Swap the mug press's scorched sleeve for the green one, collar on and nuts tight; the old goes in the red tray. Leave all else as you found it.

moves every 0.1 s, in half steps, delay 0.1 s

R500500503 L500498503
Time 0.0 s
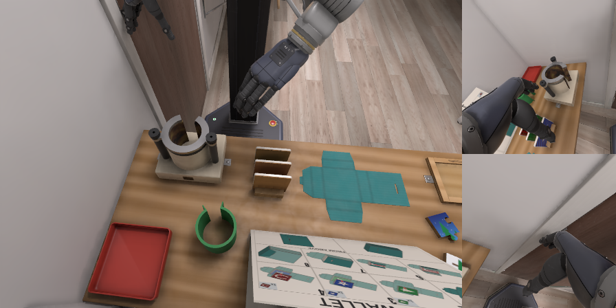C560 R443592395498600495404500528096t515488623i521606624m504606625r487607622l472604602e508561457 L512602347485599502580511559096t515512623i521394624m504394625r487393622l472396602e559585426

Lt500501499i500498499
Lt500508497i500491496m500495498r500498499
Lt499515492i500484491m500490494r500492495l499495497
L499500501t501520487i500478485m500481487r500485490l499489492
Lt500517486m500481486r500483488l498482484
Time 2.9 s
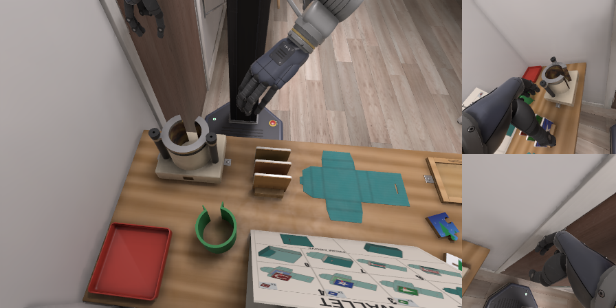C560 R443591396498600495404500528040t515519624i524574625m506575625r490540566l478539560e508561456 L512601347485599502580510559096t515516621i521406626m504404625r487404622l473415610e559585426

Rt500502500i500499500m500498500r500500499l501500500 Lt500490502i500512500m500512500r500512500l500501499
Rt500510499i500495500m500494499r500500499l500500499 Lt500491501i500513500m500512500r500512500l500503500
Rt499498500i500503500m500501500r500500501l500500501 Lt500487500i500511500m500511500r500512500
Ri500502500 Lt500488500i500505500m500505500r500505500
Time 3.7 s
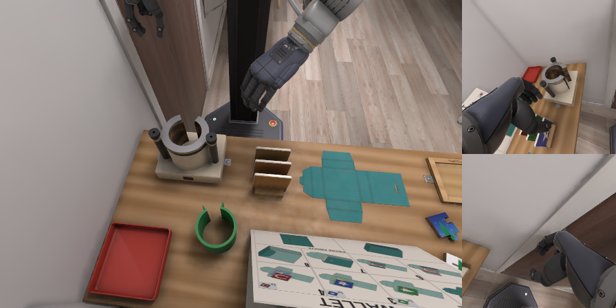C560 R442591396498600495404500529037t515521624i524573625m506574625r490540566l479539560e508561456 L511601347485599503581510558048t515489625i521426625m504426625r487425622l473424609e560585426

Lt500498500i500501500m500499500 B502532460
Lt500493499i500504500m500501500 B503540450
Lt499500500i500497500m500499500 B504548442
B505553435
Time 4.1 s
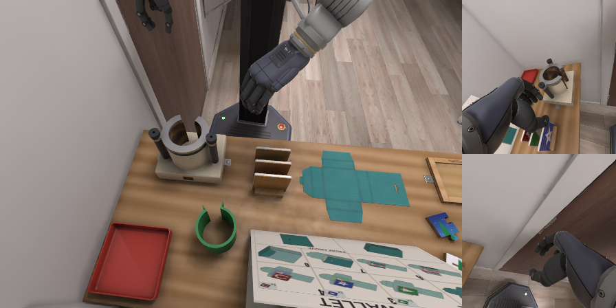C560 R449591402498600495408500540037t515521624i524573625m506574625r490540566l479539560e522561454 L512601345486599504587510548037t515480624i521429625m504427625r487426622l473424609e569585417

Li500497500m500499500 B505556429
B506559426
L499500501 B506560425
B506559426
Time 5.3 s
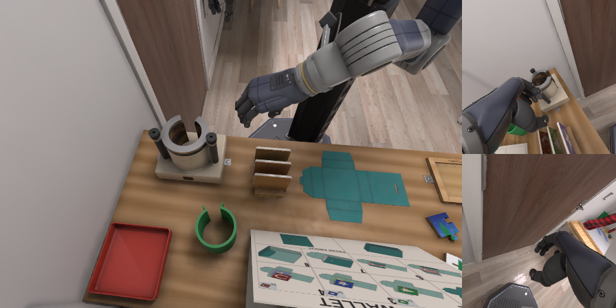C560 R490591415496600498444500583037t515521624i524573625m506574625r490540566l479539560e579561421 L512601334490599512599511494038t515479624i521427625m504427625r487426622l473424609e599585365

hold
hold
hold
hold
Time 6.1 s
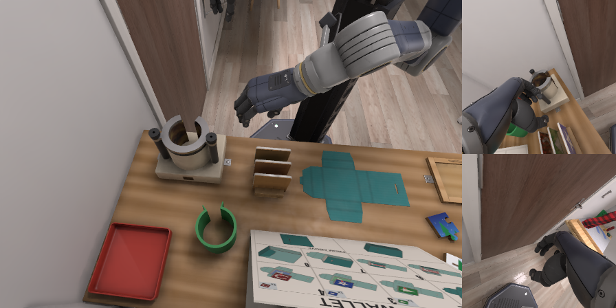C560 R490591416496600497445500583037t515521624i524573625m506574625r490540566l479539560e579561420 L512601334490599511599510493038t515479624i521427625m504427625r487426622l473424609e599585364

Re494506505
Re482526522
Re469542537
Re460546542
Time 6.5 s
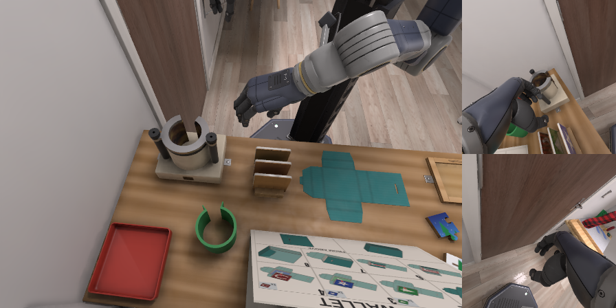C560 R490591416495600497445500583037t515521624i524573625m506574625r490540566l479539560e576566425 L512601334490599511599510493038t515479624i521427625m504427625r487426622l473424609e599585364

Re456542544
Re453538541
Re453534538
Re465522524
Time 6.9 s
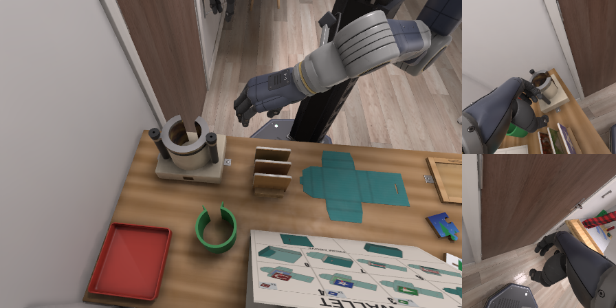C560 R490591416495600497445500583037t515521624i524573625m506574625r490540566l479539560e566575434 L511601334490599511599510493038t515479624i521427625m504427625r487426622l473424609e599585364

hold
hold
hold
Re490506507
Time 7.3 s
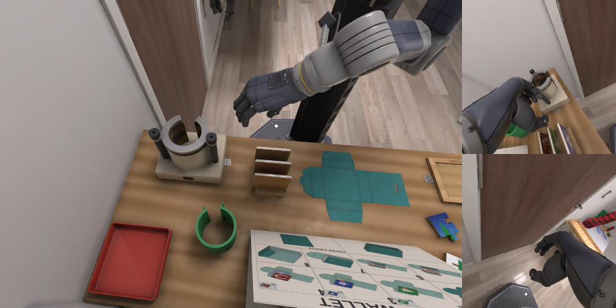C560 R490591416496600497445500583037t515521624i524573625m506574625r490540566l479539560e564576436 L512601334490599511599510493038t515479624i521427625m504427625r487426622l473424609e599585364

Re477514516
Re475514518
R494504500503496500500 L499498501500502500500
R480520494508486500500 L492500500497508500500
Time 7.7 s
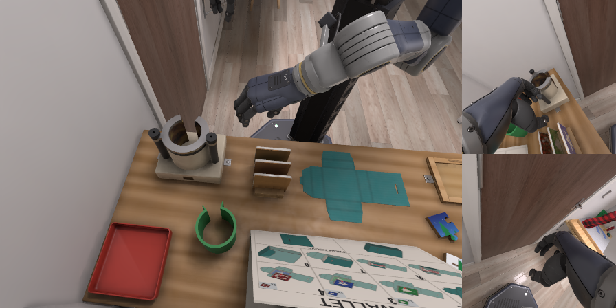C560 R490591416496600497445500583037t515521624i524573625m506574625r490540566l479539560e561578438 L512601334490599511599510493038t515479624i521427625m504427625r487426622l473424609e599585364

R465536486515474502500 L487502498497514500500
R448546480520466504500 L483502499497518500500
R436550472523462504500 L479502498497522500500
R428550466521462502500 L476504498496524498500
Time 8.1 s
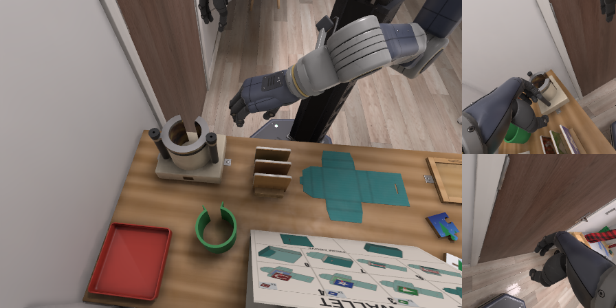C560 R482599413494600507431491572037t515521624i524573625m506574625r490540566l479539560e557580441 L509602333492599511598510483038t515479624i521427625m504427625r487426622l473424609e595584361

R424548459517464503500 L473504498496526498500
R421542450514466503500 L473502498496528498500
R423534443513468502500e339510532 L472502496496530501500
R426524441508474500500e337494518 L470504498496530501500
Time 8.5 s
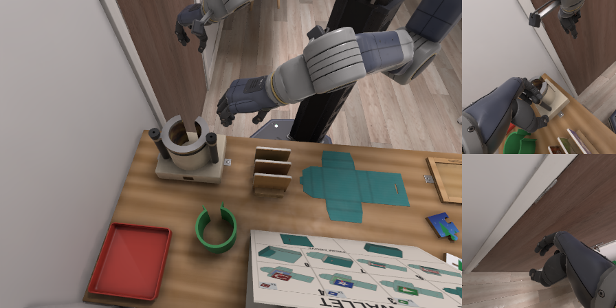C560 R463610403488597521413479545037t515521624i524573625m506574625r490540566l479539560e527585447 L502603332495600509592508461038t515479624i521427625m504427625r487426622l473424609e585582352

R432514430504476499500 L472504496496530498500
R441506419500478497500 L473504498496528498500
R451500412496480496500 L475504496494528500500
R461494408492480494500 L475502496494530500500
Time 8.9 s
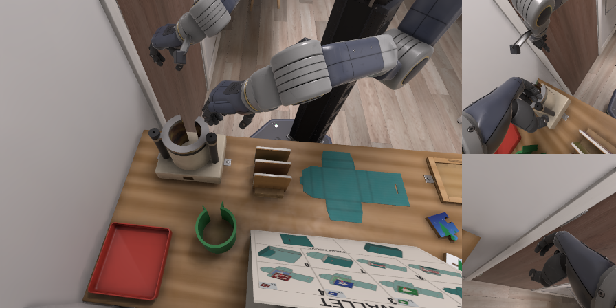C560 R449614389485596523407479530037t515521624i524573625m506574625r490540566l479539560e505581444 L496604331498600507582506443038t515479624i521427625m504427625r487426622l473424609e579579347

R471490404490480493500 L473502495496530501500
R481486403490482493500 L472504496497528500500
R492484401489484491500e455464440 L473506498496526498500
R504482401488484490500e464464441 L479506498494524500500
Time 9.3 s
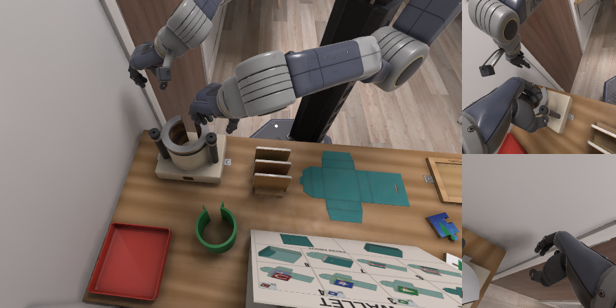C560 R441612364489598515402486516037t515521624i524573625m506574625r490540566l479539560e488572428 L489605330499600503565503424038t515479624i521427625m504427625r487426622l473424609e568572340

R512480404486484488500e478466441 L483508499497520500500
R520480407486486488500e488468443 L487510498497516500500
R523486419488486490500e492472447 L490510498499512501500
R521496437490490493500 L494512500499508501500
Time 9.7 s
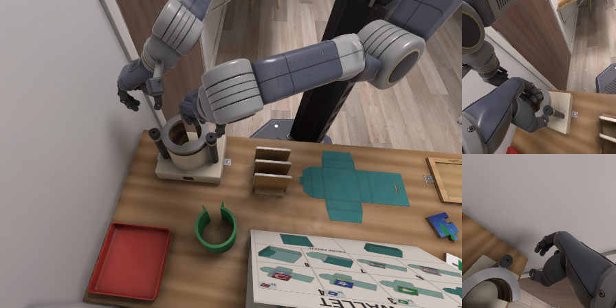C560 R444608342496600504400496505037t515521624i524573625m506574625r490540566l479539560e485565416 L484608329500600501553500415038t515479624i521427625m504427625r487426622l473424609e563567337

R516506458493494496500 L496512501499506501500
R509514478496496496500 L499510501
R504514493 L501508501
R503508500
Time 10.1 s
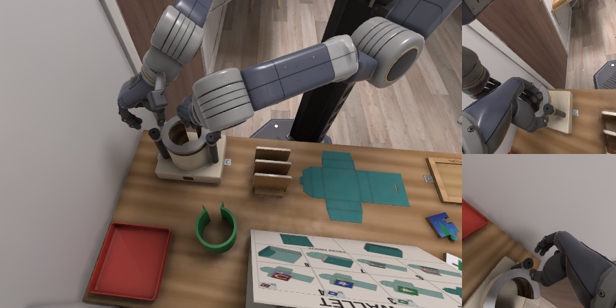C560 R447610333500600501400500501037t515521624i524573625m506574625r490540566l479539560e486563412 L483610329500600500550500413038t515479624i521427625m504427625r487426622l473424609e562566337

hold
L501500501
hold
hold
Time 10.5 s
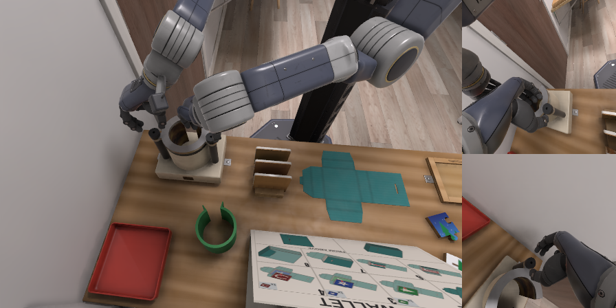C560 R447611333501600500400501501037t515521624i524573625m506574625r490540566l479539560e486563412 L483611329500600500550500413038t515479624i521427625m504427625r487426622l473424609e562567337

hold
hold
R501498501
hold
L504498502
R501496501
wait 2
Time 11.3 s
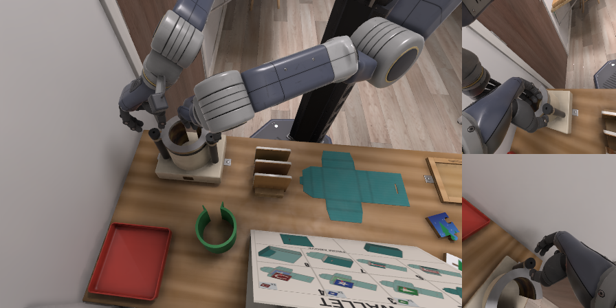C560 R447611333501600500400501501037t515521624i524573625m506574625r490540566l479539560e486563412 L483611329500600500550500413038t515479624i521427625m504427625r487426622l473424609e562567337

hold
R501506501t500501500 L504504502t500499500r500503500l500503500
R501512501t501510498i500496499m500496499r500500498l500500499 L504512502t501490499i500505500m500502500
R503516500t500502500i500498500m500497500r500500499 L503518503t500498500i500502500l500502500
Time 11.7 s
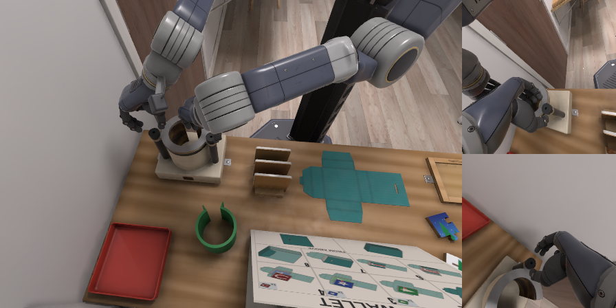C560 R447612333501600500400501501035t515523624i524572625m506573625r490540566l479539560e486564412 L484612329500600500550500413035t515478624i521428625m504427625r487428622l473426609e562567337

R503518500499498501500t501510498i500495499m500495499r500500499 L504518504t501489498i500506499m500503499
R501518501t500496501i500500501m500500501r500500501 L504518502t500503501i500499500m500501500
R501516501t501507499i500497500m500497500r500500499 L504518502
R501512501t500494502i500502501m500501501r500500501l501500501 L503514503
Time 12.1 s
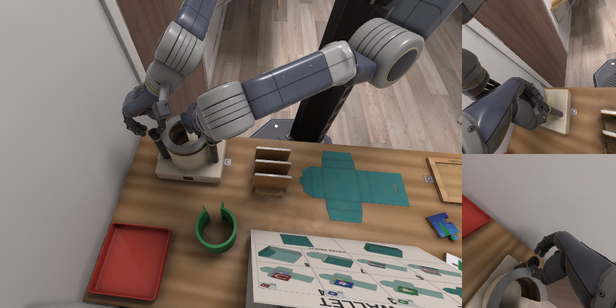C560 R447617333500600500400500500028t515527623i524570625m506570625r490540566l478539559e487564412 L484617329500600500550500413030t515474624i521430625m504429625r488429622l473427609e563567338

R501510501 L501510501
Rt500494501
Rt500497500m500501500 L501500501
Rt500499500
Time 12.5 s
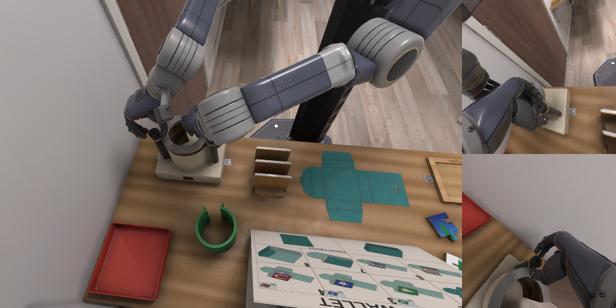C560 R447618333500600500400500500033t515522625i524571626m506570625r490540566l479539560e487565412 L484618329500600500550500413033t515477625i521429625m504429625r488429622l473427609e562567338

Rt500501500
hold
hold
R501500501500498500500t500506500i500494500m500495500 L501500501500498500500t500494500i500504500m500504500r500506500l500504500
R501500501500496500500 L501500501500496500500
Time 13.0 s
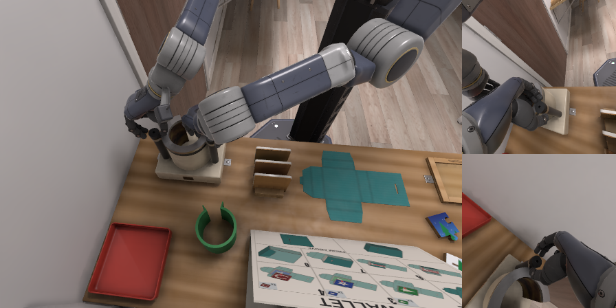C560 R447618333500600500400500500033t515523625i524571626m506570625r490540566l479539560e487565412 L484618330500600500550500413033t515477625i521429625m504429625r488429622l473427609e563568338

R501498501500496500500t500505500i500494500m500495500 L501498501500494500500i500504500m500504500r500506500l500504500
R501498501500492500500t500502500i500499500m499500500 L501498501500492500500t500496500i500504500m500504500r500503500l500505500
R501498501500478500500t500506498i500498499m500499499r500500499l500500499 L501498501500478500500t500500499i500504500m500504500
R501498501500460500500t501512496i499495498m500496498r500500497l500500497 L501498501500458500500t500493498i500503499m500501499r500502500l500504500
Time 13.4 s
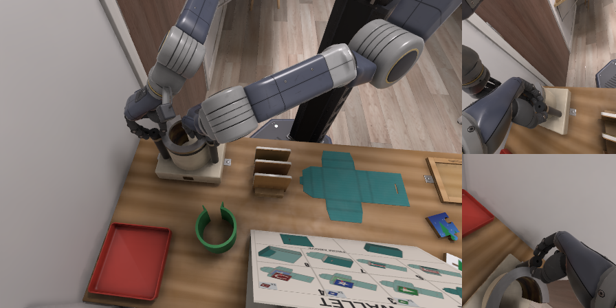C560 R447618333501600500401501490024t515526625i524565625m506566625r490540566l479539560e487566414 L484618330500600500558500419023t515472625i521434626m504434625r488436622l472433609e565570339

R501498504500430500500t501516496i499493498m500494498e485514557 L501498501499430499500t501485495i500506498m500502498
R501498504500406500500t501517495m500494498r500500497l501500497 L501498501499408499500t502479493i499508497m500503498
R500496503499402501500t500517495i499493498m500494498r500500497l501501497e472500564 L500498503499402501500t502484495m500504499
R500498503497406500500t499517494i499491497m500493497r500500497 L497498503499406501500t502483495i499510497m500505499
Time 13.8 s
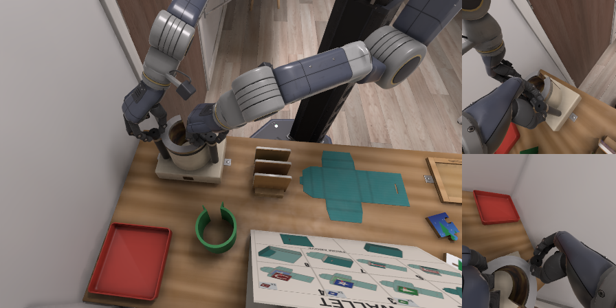C560 R447618333500600501426501433020t517529624i524564625m506565624r490540562l479539556e483568428 L484618330500600500595500469021t515469623i521434625m504433625r488437622l472435609e577579350

R500498503499412499500t499518494i499490497m500491497r500500497l500500498e461474531 L497498503500414500500t502484495e525518553
R500498503500418500500r500500497l500500498 L497498500500420500500e509510557
R500498503500422500500 L499498499500424500500t502483494e500504552
R499496501499430499500r500501497l500501498 L500498500499430501500
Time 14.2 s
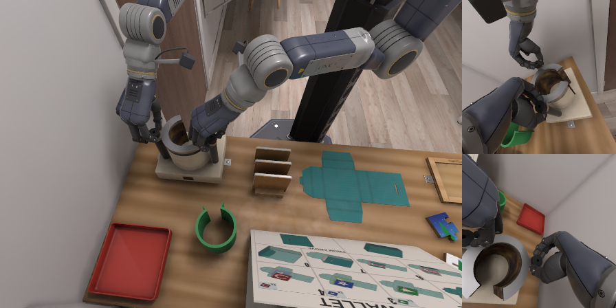C560 R447618333499600501480501402019t516530624i524564625m506565625r490540559l479540553e475562432 L484618330500600501595500531020t516469624i521434625m504434625r488438622l472436609e581582362

R499496501499438499500 L500498500497438500500
R499496501499460499500 L500498497500460500500
Rt499517495r500501499l500501499 L500498497500484500500
hold
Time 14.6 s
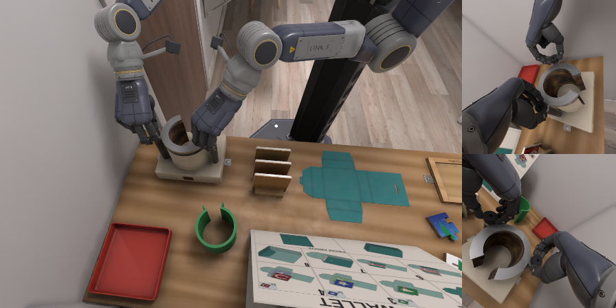C560 R447618333500600500510500401020t516530624i524564625m507565625r490541557l478541552e473559429 L483618330499600500581501559020t516469624i521435625m504434625r488438622l472436609e580582364

hold
Rr499501499 L503498500500500500500
hold
hold
hold
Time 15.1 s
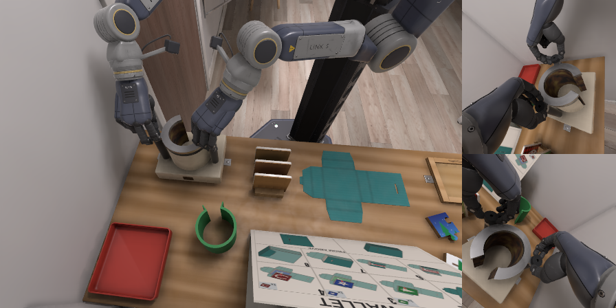C560 R447618333500600500510500401020t516530624i524564625m507565625r490542556l478542551e473559429 L483618330499600499581501559020t516469624i521434625m504434625r488438622l472436609e581582364

L503498500500500500500
hold
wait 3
Rt499510497i499494498m500495498r500501500 L501498499501504499500t500491498i500505499m500503499
R501496501500506500500t500501500i500499500m500499500r500500499 L501498499502508496500t500499500i500501500m500501500
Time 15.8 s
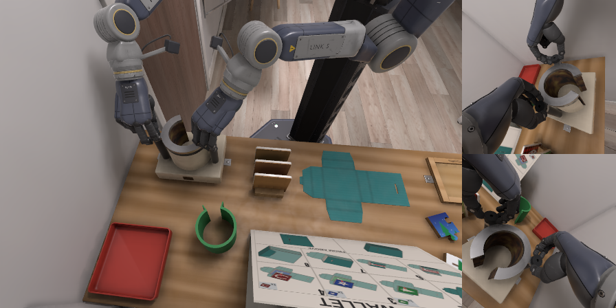C560 R447618333500600500510500401020t516530624i524564625m507565625r490542556l478542551e473559429 L483618330498600499580502559020t516469624i521434625m504434625r488438622l472436609e581582364

R501496501500522500500t500499500i500501500m500501500r500499500 L501498499500522497500t500501500i500499500m500499500r500498500l500498500
R501498501501540501500t500497500i500503500m500502500r500499500 L503498500501540499500t500502500i500497500m500497500r500497500l500497500
R503500500501560501500t500497500i500503500m500503500e526530511 L504500502501560499500t499501499i500497500m500496500r500496500l500496500e504500472
R503500500500574500500r500501500 L504500502500574500500m500498500e500496453
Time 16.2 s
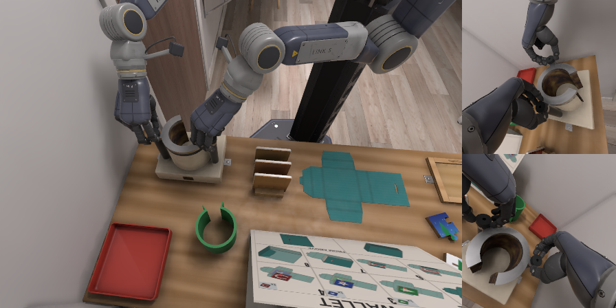C560 R447618334500600500494500400024t516528624i525566625m507567625r490541556l478541551e474560432 L483618330500600500589500545024t517472624i521433625m504433625r488436622l472434609e581582363

R504498499500580500500i500501500 L504500499500582500500i500501500r500499500l500499500e492492442
R503496497501584501500e539530475 L504500499501588499500t499500500
R501498499501588501500t500499500i499501500r500498502l500499503e548530455 L504502499503590500500
R503500500501596501500t499499500r500499506 L504500502503598500500
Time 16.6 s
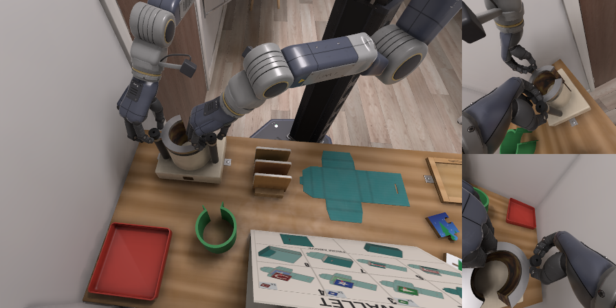C560 R447618333501600500432501427028t516525624i525568625m507569625r490542556l478541551e485570428 L484618330500600499597499478027t516473624i521432625m504431625r487434622l472432609e577579350

R503500500501602501500 L504498502501602499500
R503498500501590501500r500500504l500500502 L503496500503590500500t500502500i500499500r500496500l500496500
R503500500501572501500r500500502 L503496500503572500500
R504498502501542501500r500500502l500500502 L504496502501542501500
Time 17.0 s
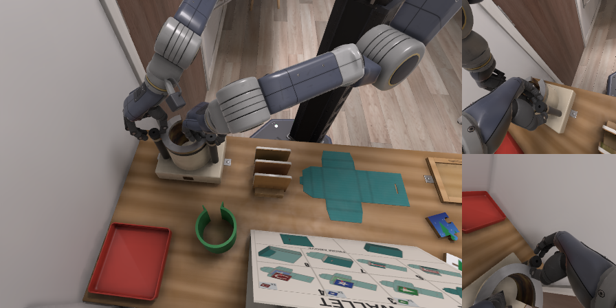C560 R447618333501600500402500481030t515524624i524569625m507569625r490541562l478540554e489568417 L484618330500600500565500424027t515473624i521432625m504431625r487433622l472431609e567572340

Rr500500502 Lt500501500i500499500m500499500
Rl501500502 Lt500501501
Rr500500501
Ri500501500r500500501
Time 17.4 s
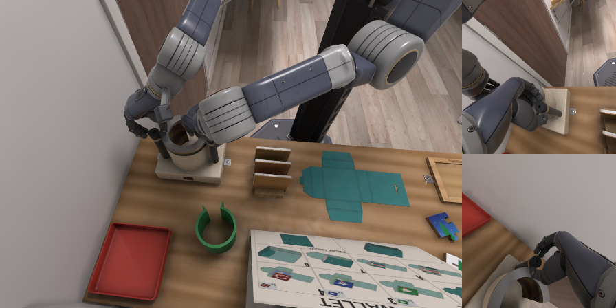C560 R447618333500600500400500500030t515524624i524569625m507569625r490540564l478540557e489566412 L484618330499600500550500413030t515475624i521431625m504430625r487430622l472428609e563568338

R501500499r500500501l500500501 L500500500
Rt500503500i500498500m500499500r500500501l500499502 Lt500499500r500505500l500504500
R501498501500498500500t501518495i499491498m499492497r500500499l500499501 L501498501500498500500t501488497i499505499m501503499
R503498503500488500500t500503500i500498500m500498500r500500501l501499501 L503498503500488500500t500497500i500502500m500502500r500503500l500502500
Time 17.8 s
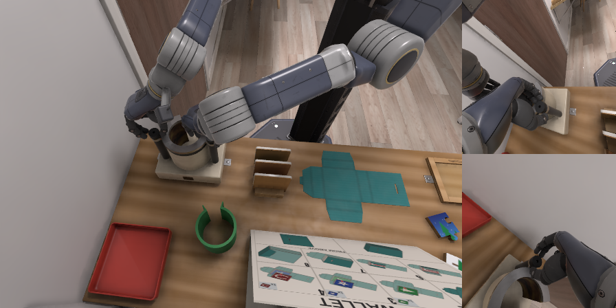C560 R447618333500600500400500500029t515525624i524569625m507569625r490540565l478540558e489566411 L484618329500600500550500414030t515475625i521431625m504430625r487431622l472428609e563568337

R500498503500472500500t501518495i499492498m499492498r500500499l501500499 L503500503500472500500t501490497i500504499m500502499r500501500l500502500
R500498503500448500500t503529489i498488496m499488495r500500497l501500497e488512546 L503500503499450499500t502476492i500512497m500505499r500501500l500502500
R500500503499418499500t502530488r500500497 L501500504499424499500t505462482i499519493m501510496
R498498504499402499500t501527489i499488496m500488495r500500497 L498498504500410500500t505467485m501509497
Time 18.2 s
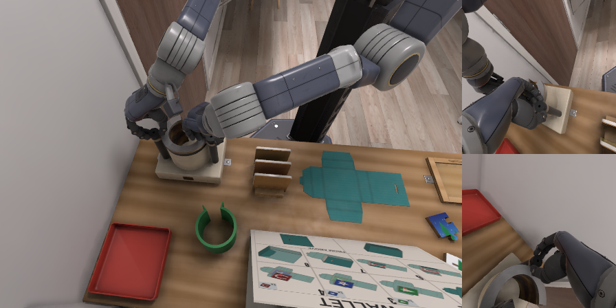C560 R447618333500600501403500477020t516529624i523564624m505564624r490540564l479540558e488568417 L484618329500600500568500427021t515469623i521433625m504432624r487434622l472432609e568572341

R498496504499402501500t500524492i499490497m501490497r500500497l500500498e471496560 L498498504500412500500t505470487i499518494m501510497r500503500l500503500
R499498501499408501500t500519493i499491497m501491497l500500498 L497498503499416501500t504474489i499517495m500509497
R499498501499414499500t499515495i499493498m500493497r500500497l500501498 L496498501499420501500t504478491i499514496m500508497
R500498503499418499500t498511497i499496499m500495498r500501497l500501498 L497498500499426501500t503482494i498511498m500505499
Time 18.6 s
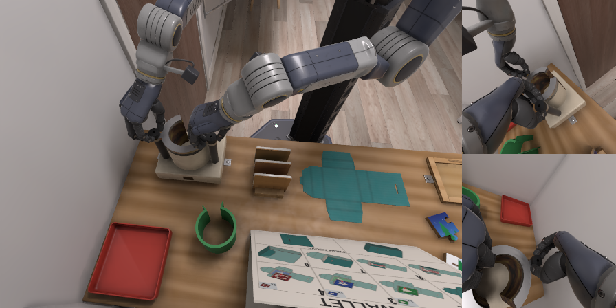C560 R447618333500600501449501414019t517530624i523564624m506565624r490540560l479540554e481567431 L484618330500600500600500493019t515467623i522434625m504433624r487437622l472435609e581581354

R500498503499422499500t498507498i500497500m500497499l500501498 L497498500499428501500t502488496i499507498m500503499e505506531
R499498501499428499500t498506499i500498500r500501498l500501498 L497498500499432499500t501491498i499506499
R499498501497444500500i500497499r500501498l500501498 L499500499499446499500t501494499i499504499m500502500
R500498500497472500500 L499498499499472501500t501495499
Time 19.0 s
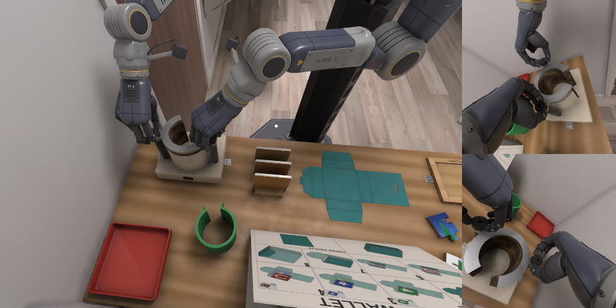C560 R447618333500600501498501400021t516529624i524565625m506566625r490541558l478541552e476562430 L484618330500600500592500539021t516469624i521434625m503433625r488438622l472436609e582582359

R501498501500492500500t498507498r499501499 Li500503499m501500500
L501500499t501495499i500502500
Lt501497499i500501500
R500498500500508500500t498504499i499498500m500497499r500501500 L501500499499506499500t500498499
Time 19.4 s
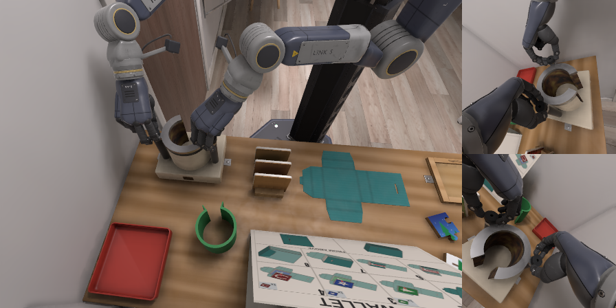C560 R447618334500600500511500401021t516530624i524565625m506566625r490542556l478542551e475561428 L483618330499600500586501550022t516470624i521434625m504433625r488438622l472436609e582582359

R500498500500524500500t500501500i500499500m500499500r501500500 L503500500499524499500t500499500i500501500m499500500
R501498501500544500500t500499500i500501500m500501500 L503500500500544500500t500501500i500499500m499499500r500499500l500499500
R501500501500566500500t500498500i500503500m500503500e532532514 L504500502501562499500t499502500i500497499m500497500r500497500l500497500
R503500500501578501500t500498500m500503500 L504500502500572500500t499503500i500497500m500496501r500496500l500496500
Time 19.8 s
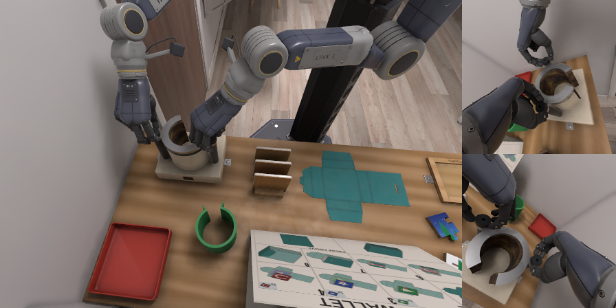C560 R447618334500600500492500400023t516528624i524566625m506566625r490542556l478542551e477563431 L483618330500600500594500534024t517471624i521433626m504433625r488438622l472436609e582582358

R504498499501584501500 L503498500501578501500i500498500m500499500
R503496497499586501500m500501500e551532469 L503498500501580501500t500503500i500500501r500494500l500495500
R501498499500588500500t500498500r499499502l500499501e557528450 L504498499501580501500i500501500m500501500l500495500
R504502502503594500500 L504498499500586500500t499502500r500497500
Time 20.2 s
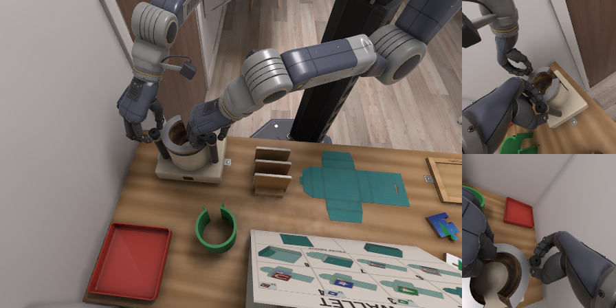C560 R447618333500600500435500424028t516526624i524568625m506569625r491542556l478542551e487571429 L484618330500600500597500477029t516474624i521430626m504431625r487433622l472431609e578580352

R504502499501596501500t500499500l500499501 L503498500500590500500
R503498500501586501500r500500503l500500501 L501498499500582500500i500499500
R503498500501568501500r500500504l501499505 L501498499500564500500
R504498502501538501500 L503496500500536500500
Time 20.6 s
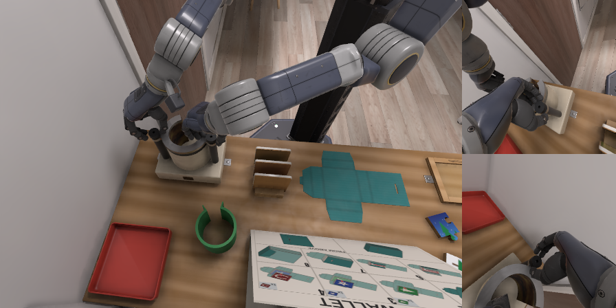C560 R447618333501600499401501483029t515524624i524568625m506569625r490541558l478541552e493570415 L484618330500600500563500422030t515476624i521431625m504431625r487430622l472427609e566571340

hold
Ri500501500r500500502
Rr500500502l500500502
Rr500500502
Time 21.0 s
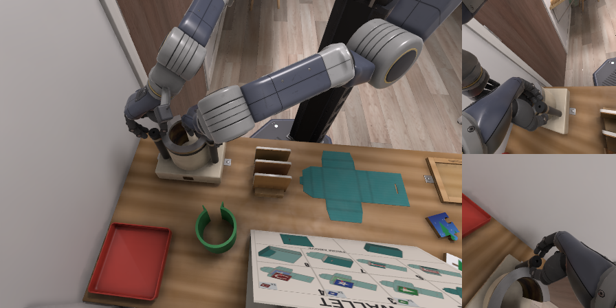C560 R447618333500600500400500500030t515524624i524569625m506569625r490541562l479540557e493568411 L484618330500600500550500413031t515476624i521430626m504431625r487430622l472427609e563568338

Rr500500502
R500500500l500500501 L500500500
Rr500500502
Rr500499501 L501500501
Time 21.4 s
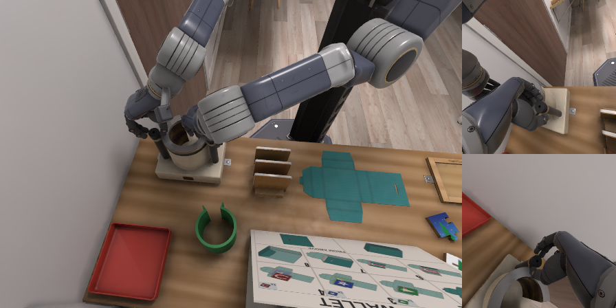C560 R447618333500600500400500500030t515524624i524569625m506569625r490541565l478540559e493568411 L484618329500600500550500413031t515476624i521430626m504431625r487430622l472427609e562568338

Rl501499501
hold
R503500500t500501500 Lt500499500i500501500m500501500r500502500l501501500
Rt500502500 Lt500498500r500504500l501505500
R501498501500496500500t501516496i499493499m500493498r500501499l500501499 L503498503500496500500t501485497i500508498m500504499
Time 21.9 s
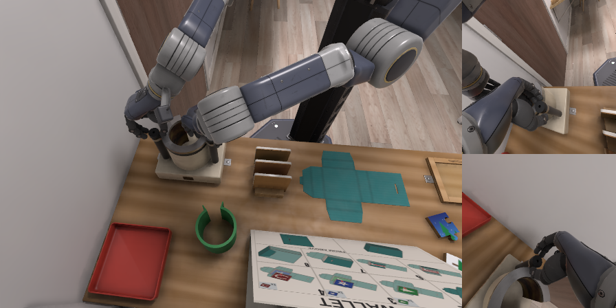C560 R447618333500600500400500500029t516525624i524569625m506569625r490540566l479539560e493568411 L484618329500600500550500413029t515475624i521431626m504431625r487432622l473429610e562568338

R501498501500484500500t499503500i500497500m500497500r500501500l500501500 L503498503500484500500t500496500i500504500m500503500l500503500
R503498503500468500500t501514496i499494498m500495498r500500499l500500499 L503500503500468500500t501486496i500508498m500504499r500504500l500504500
R500498503500442500500t503528490i499490497m500490496r500500497l500500497 L500500503500442500500t503476491i499513496m501507498
R500498503500412500500t503531487i498488496m500488495e489520565 L500500503500414500500t504472489i499515495m501507497
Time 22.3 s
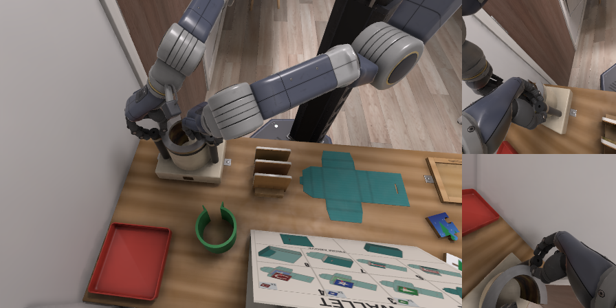C560 R447618333501600501402501481021t516529624i523565624m506566624r490540565l479539559e493570414 L484618329500600500566500425021t514470624i521434625m504434625r487435622l473433610e565571340

R498496504497402500500t502530488i498488496m500487495r500500497l501501497e479510566 L498498504500404500500t503476492i499514496m500507498r500502500l500502500
R497498503497406500500t501528489r500500497l501501498 L498498504500408500500t503480493i499513496m500507498r500502500l500502500
R499498501499410501500t500524491i499489497m499488496l501501498e465486536 L497498503499412501500t503484495i499510497m500506498
R499498501500412500500t499521493i499491498m499491497r500500497l500500498 L497498503499414501500t503488497i499508498m501504499e521516552
